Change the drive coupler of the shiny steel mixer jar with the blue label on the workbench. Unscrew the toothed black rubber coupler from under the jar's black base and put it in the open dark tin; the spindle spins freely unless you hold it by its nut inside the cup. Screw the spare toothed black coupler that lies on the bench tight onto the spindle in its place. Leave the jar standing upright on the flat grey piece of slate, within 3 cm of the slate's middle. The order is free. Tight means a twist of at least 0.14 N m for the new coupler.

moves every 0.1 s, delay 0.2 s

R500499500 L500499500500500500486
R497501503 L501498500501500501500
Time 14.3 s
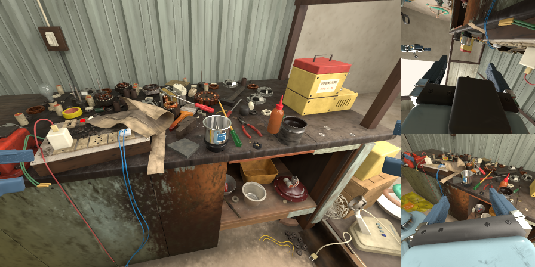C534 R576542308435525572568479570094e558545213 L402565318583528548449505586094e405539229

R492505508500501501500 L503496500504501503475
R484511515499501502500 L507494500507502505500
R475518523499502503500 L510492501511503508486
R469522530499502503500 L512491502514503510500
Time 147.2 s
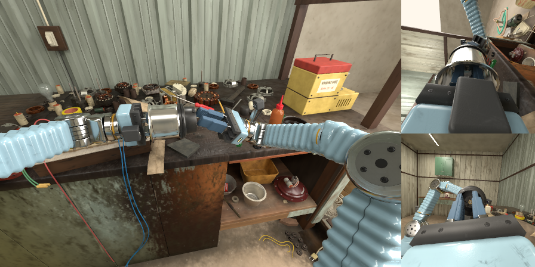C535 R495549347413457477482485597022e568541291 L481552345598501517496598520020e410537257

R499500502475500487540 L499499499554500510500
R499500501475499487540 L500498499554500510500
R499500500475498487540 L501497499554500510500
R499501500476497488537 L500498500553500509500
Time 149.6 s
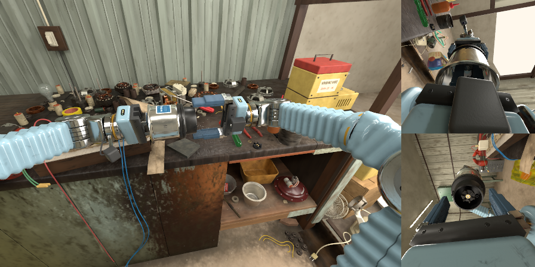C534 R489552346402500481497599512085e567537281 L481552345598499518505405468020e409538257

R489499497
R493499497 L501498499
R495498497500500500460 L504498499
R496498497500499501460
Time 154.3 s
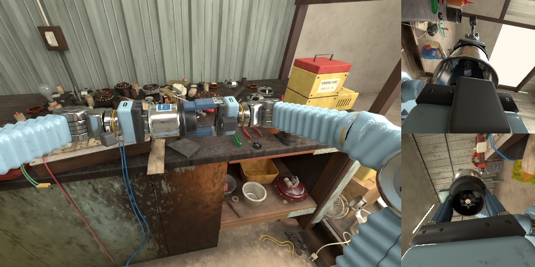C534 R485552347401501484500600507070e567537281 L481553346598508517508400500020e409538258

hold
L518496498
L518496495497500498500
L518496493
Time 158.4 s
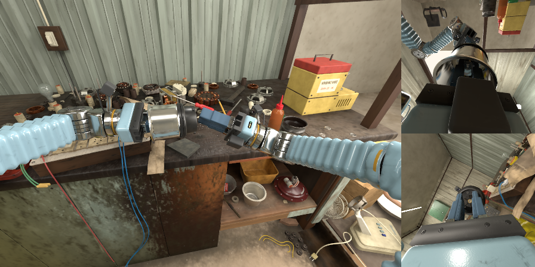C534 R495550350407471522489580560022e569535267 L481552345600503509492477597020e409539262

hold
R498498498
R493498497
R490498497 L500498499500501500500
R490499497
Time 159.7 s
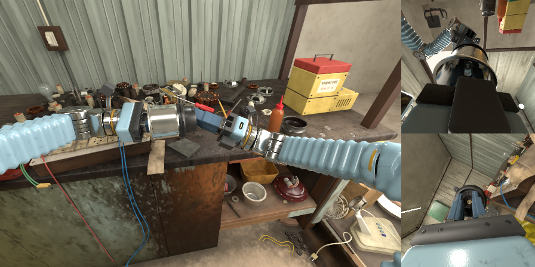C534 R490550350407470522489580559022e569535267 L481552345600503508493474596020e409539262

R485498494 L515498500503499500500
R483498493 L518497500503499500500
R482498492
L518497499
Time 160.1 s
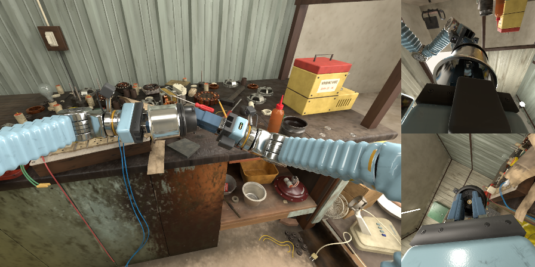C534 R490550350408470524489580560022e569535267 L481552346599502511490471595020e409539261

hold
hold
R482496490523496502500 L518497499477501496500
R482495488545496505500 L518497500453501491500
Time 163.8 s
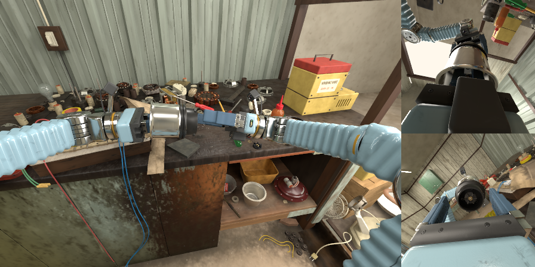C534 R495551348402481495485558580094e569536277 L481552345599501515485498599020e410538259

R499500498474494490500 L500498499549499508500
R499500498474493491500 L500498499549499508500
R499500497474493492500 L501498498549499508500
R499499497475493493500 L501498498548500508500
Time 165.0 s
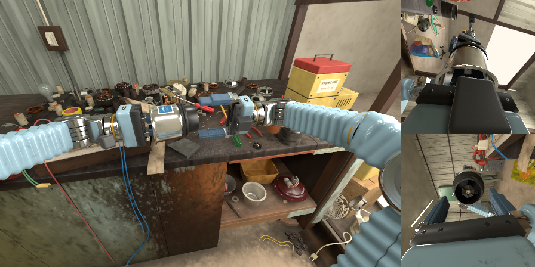C534 R494552347402499481497599512094e568537281 L482552345598500518499400504020e410537257

R486498497500500500491 L499498499499508501500
R486498496
R486498496
R488498496
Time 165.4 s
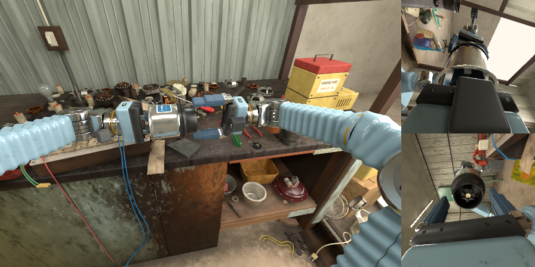C534 R490552347402499481497599512092e568537281 L481552345600503506502400505020e408540263

R490499497
R493499498
R494499498 L502498499
hold
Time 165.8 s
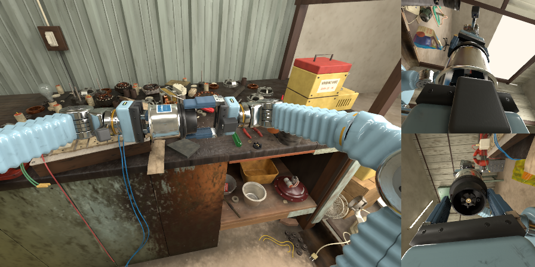C534 R485552346402499481497599512085e567537282 L481552345600503505502400505020e408540263

R496499497501500499460
R496499497501500499460
R496499497500499500460
R496499498500499500460
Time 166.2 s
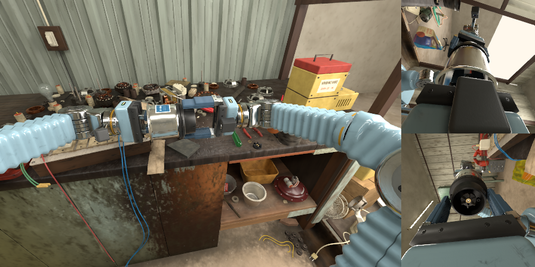C534 R484552346402499482497599512079e567537281 L480552345600503506503400505020e407540263

R496498498500500500490
R496498497501500499490
R496498497501500499490
hold
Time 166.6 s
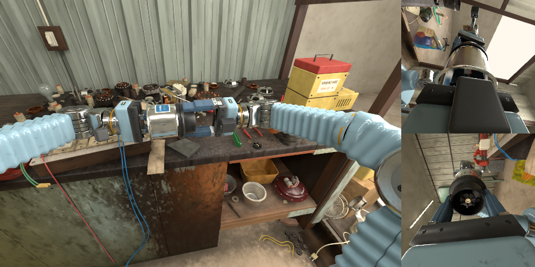C534 R484552346402499482497599512070e567537282 L480552345600503505503400505020e407540263

R495499497 L503499498
R492499497500499500500 L499499497
R491498497 L497498497
hold
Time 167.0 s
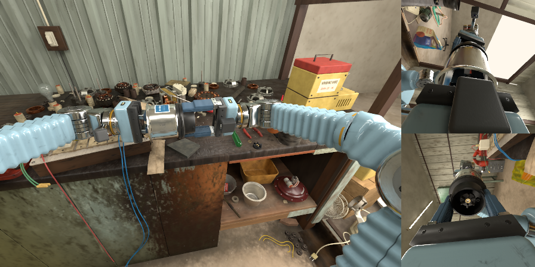C534 R483552346402499481497599512070e567537282 L479552344600503506502400505020e407540263

hold
hold
L502499499500501500507
L501499499502500500500
L500498500507498502500
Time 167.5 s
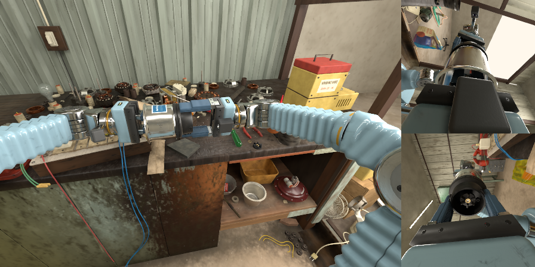C534 R483552345402499481497599512070e566537282 L478552344600503506502400505020e407540263

R498498498500500500500 L500498501514496505500
L500498503517494506500
L500498503517492506507
L500497503517492507500
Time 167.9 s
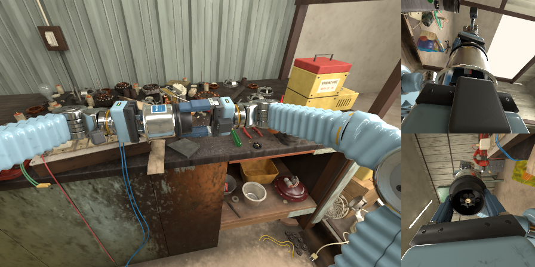C534 R482552345402499481497599512070e566537282 L478552345599505509506400493021e408539260

L500498503515493509500
L501498502509494510500
L503499501503495510500
L506499500
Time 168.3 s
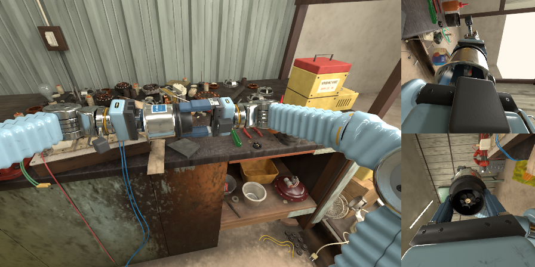C534 R482552346402499482497599512070e566537282 L477552346597512520518405473021e410537255

L510499500
L512500500
L514499500
L516499500
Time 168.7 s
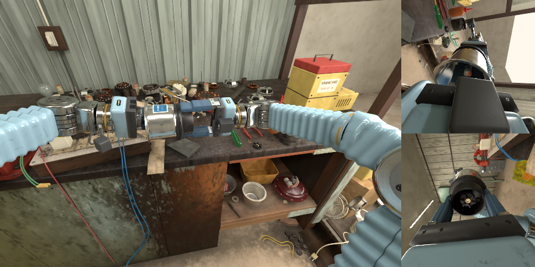C534 R483552346402499481496599512070e567537282 L478552346596518523524407473021e410536253

L518499500
L516499500
L514499499500500501500
hold
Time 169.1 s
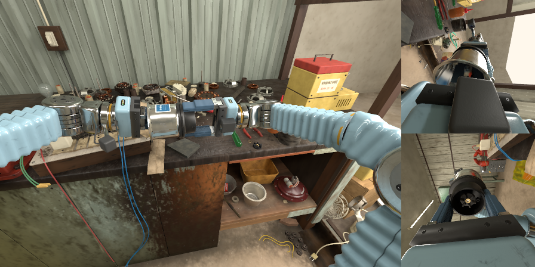C534 R485552346402498482496599512070e567537282 L480552347595518524525407473021e410536254

hold
L512499498500500501490
hold
hold
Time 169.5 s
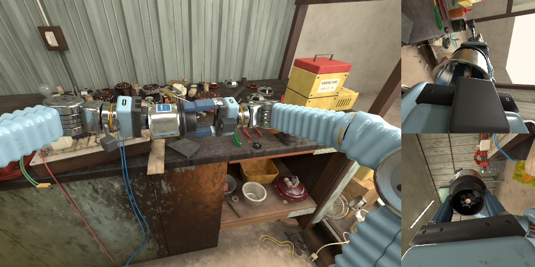C534 R485552346402498482496599512070e567537282 L480552347595519524525407473021e410536254

L512499499498501501500
L512500498493501500500
L513500497487500498500
L513500496484500498500
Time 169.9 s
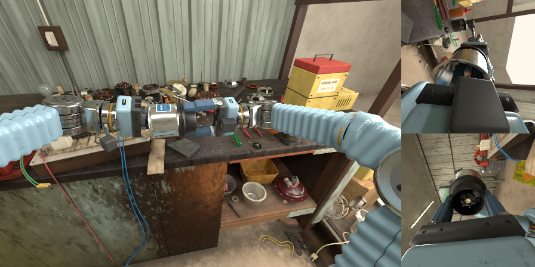C534 R485552346402498482496599511070e567537282 L480552347595519524525407474020e410536254

R489498494 L513500495483500498500
L513500495484501498500
L513499495485501498500
L513499495487501498500
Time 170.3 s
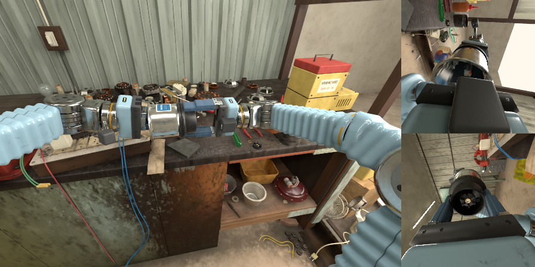C534 R485552346402498482496599510070e567537282 L480552346596520521522403492020e410537255

L513499495490501499500
L513499496493501499500
hold
hold
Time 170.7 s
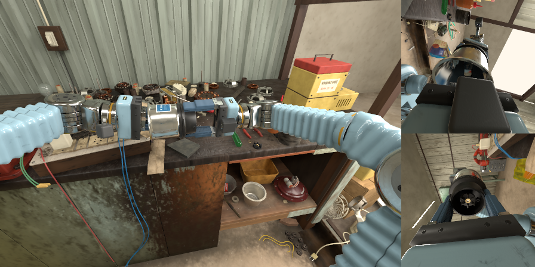C534 R485552346402498481496599510070e567537282 L480552345596520519520402505020e410537256

hold
L509499497505502502500
L506499498512502503500
L506499498517501504500
L507499497518501504500
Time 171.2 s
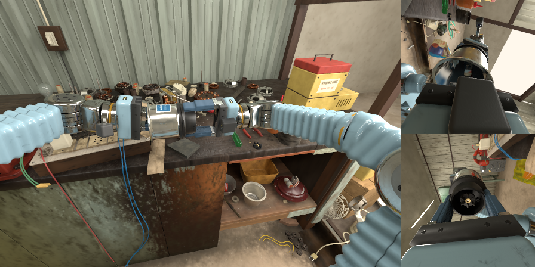C534 R484552346402498481496599512070e567537282 L480552345596520519520402504020e410537256

L510499496513502503500
L512500496
hold
hold
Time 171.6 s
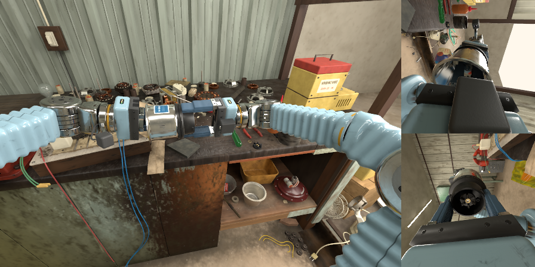C534 R484552345402499481496599514070e567537282 L479552346595519523523404486020e411536253

hold
L514499495498503501500
L516499495493503500500
L516500494491502500500
L515500494490502499500
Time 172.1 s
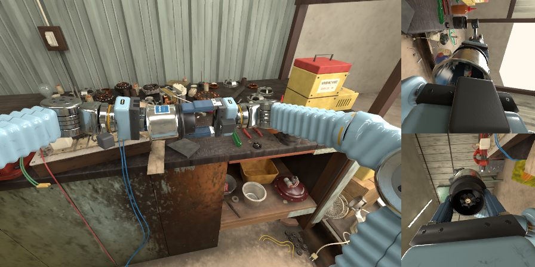C534 R484552345402499481497599513070e567537282 L479552346595519523523404486020e411536253

L514499493489502498500
L514499493488503498500
hold
hold
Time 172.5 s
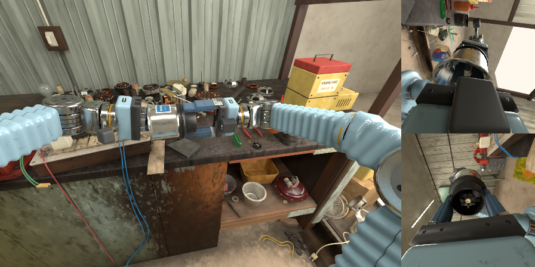C534 R485552345402498480496599510070e567537282 L480552345596520521520402499020e411537254

hold
hold
L509499497503503502507
L505499500510503503500
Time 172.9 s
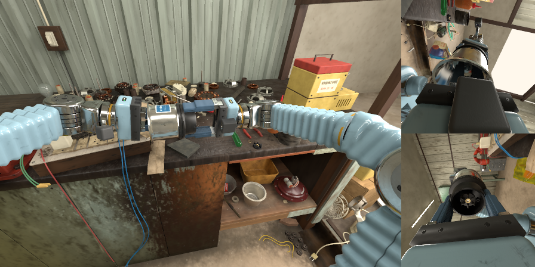C534 R485552345402498480496599511070e567537282 L480552345596519520519402503020e410537255

L504499501516502504500
L504498500519501505500
L504498498521501505507
L504499497520502505500
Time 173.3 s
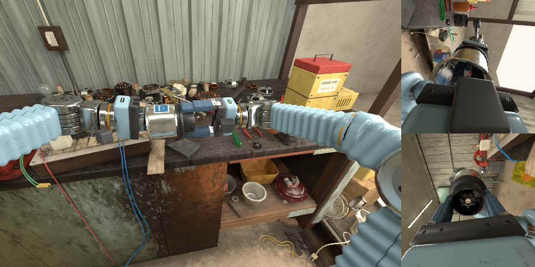C534 R483552346402499482496599514070e567537282 L479552346595520523523404486021e410536254

L505500496514502504500
L507501494
L510501495
L513501496
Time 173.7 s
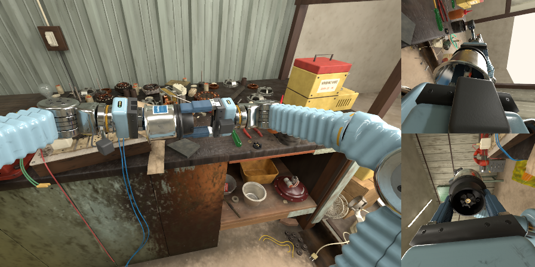C534 R483552345402499480496599514070e567537282 L478552346595518526525408470020e411536252

hold
L512500496
hold
hold
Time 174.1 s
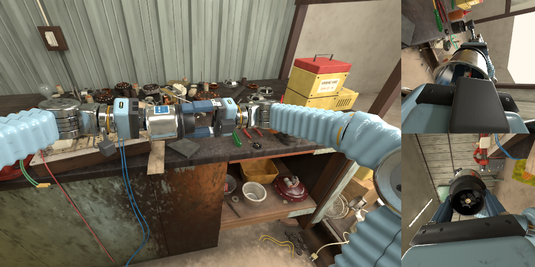C534 R484552345402499480496599513070e567537282 L479552346595518527526408469020e411536252

hold
L505500495
L501500495
L498500495
L498500495
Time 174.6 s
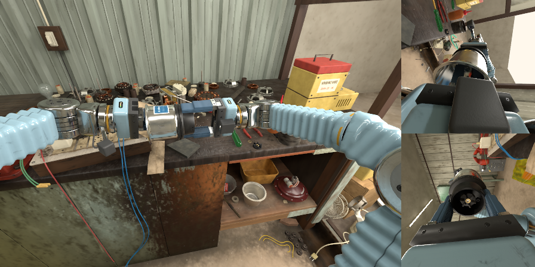C534 R483552345402499480496599513070e567537282 L478552346595518527526408469020e411536251

hold
L501501496
hold
hold
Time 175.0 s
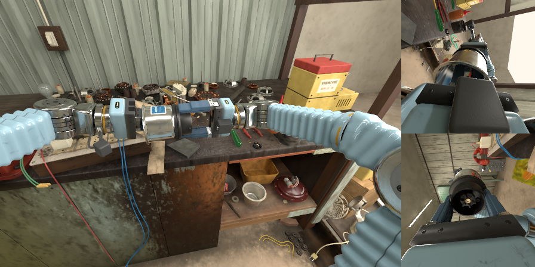C534 R482552345402499480496599513070e566537282 L477552346595518526526408469020e411536251

hold
L502500495505502503500
L503501495510502504500
L503501495513501504500
L503501496513501505500
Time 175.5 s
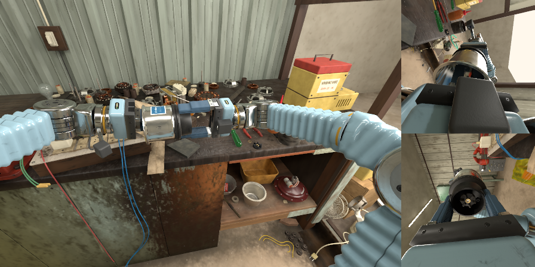C534 R482552344402499480496599514070e566537282 L477552345595517527526410466020e411536251

L503501496509502504500
L502501497
hold
hold
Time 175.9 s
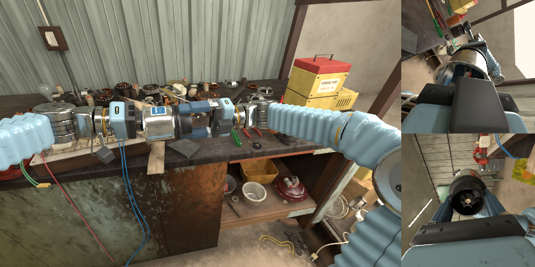C534 R482552344402500479497599513070e566537282 L477552345594515529528416454020e411535249

hold
L506500498
L510500499
L514500499
L515500498
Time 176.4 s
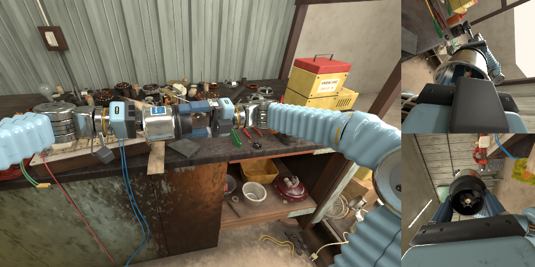C534 R482552345402500480497599512070e566537282 L477552346595516529528416453020e411536250

L516500498499501502500
L517500498498501501500
L516501497493501500500
L514502495488501499500
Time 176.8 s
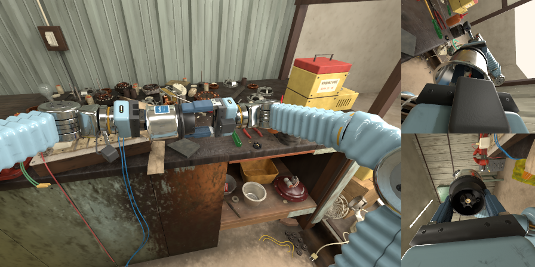C534 R484552346402499480496599512070e567537282 L480552346594516529529416454020e411536251

L514502494485502499500
L514501495485502499500
L514501495489501499500
L513500496
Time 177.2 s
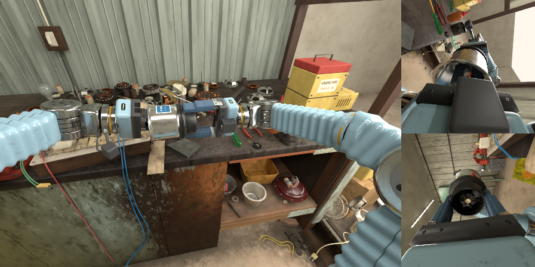C534 R485552346402499480496599511070e567537282 L480552346595518527527410465021e411536251

hold
hold
hold
L513500497499502501490
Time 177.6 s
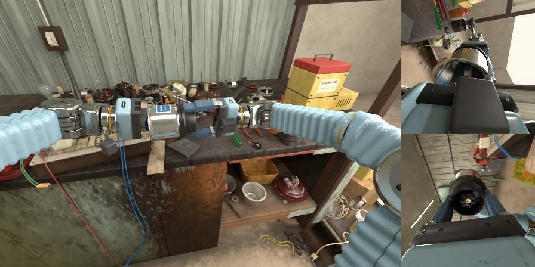C534 R485552346402499480496599511070e567537282 L480552346595518526525407472021e411536252

L513500497498502501500
L513500496493501500500
L513500495488501499500
L513500494484501498500
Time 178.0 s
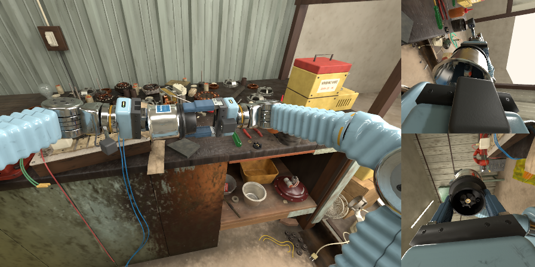C534 R485552346402498481496599510070e567537282 L480552346595519525525407474020e411536252

L514500494483502498500
L514499494483502497500
L514499494484502497500
L513499494488502498500
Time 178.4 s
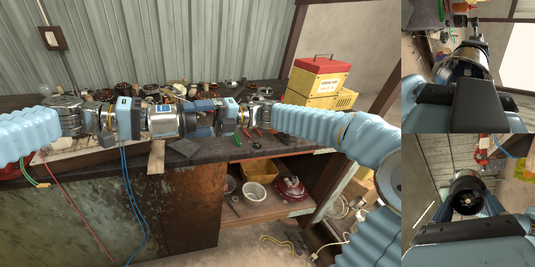C534 R485552346402498481496600509070e567537282 L480552345596520522522403492020e411536253

hold
hold
hold
L513499498499502500500
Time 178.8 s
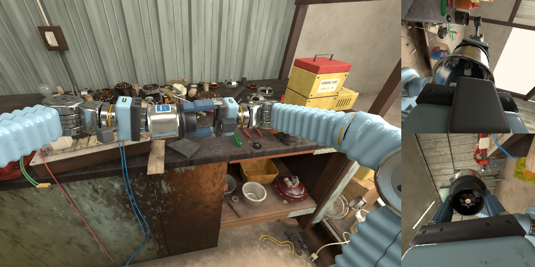C534 R485552346402498481497600509070e567537282 L480552345596520520520402500020e411536254

L512499499501502500500
R492498497 L510499499501502499500
R495498497502500499524 L507498498
R497498497 L505498498
R499498498 L502498498500501499500
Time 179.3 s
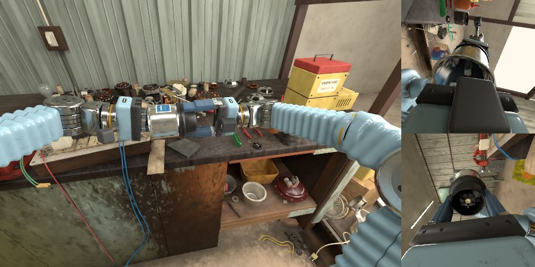C534 R485552346402499482497599511070e567537282 L480552345596519520520402497020e411536254

R500498498
R502499500
R508499501 L499498499
R514499502 L499498499503500500500
